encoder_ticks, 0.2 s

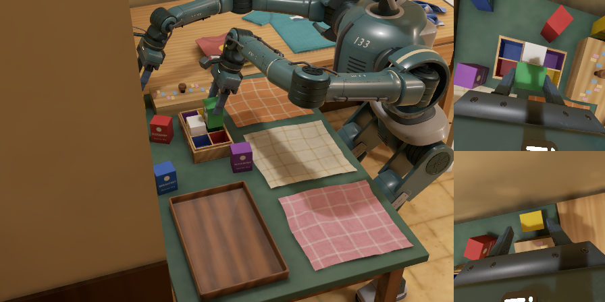R joints 93 34 -87 61 -103 70 -153, 691 -265 116, 47 0 -88, 3 -100 1, 69. L joints 103 6 -96 87 80 -83 82, 509 -48 124, 39 0 -92, 0 -100 0, 54. Torso joints 266. Base. Camera 834 1271 1062, -20 -75 -63, -96 29 -3
3101,2431,1059,2740,874,2846,310,69,3219,2121,960,3036,2961,1106,2976,54,266,0,0,2048

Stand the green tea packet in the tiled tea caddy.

3095,2411,1060,2698,875,2834,291,69,3211,2112,957,3030,2954,1111,2980,52,266,0,0,2048
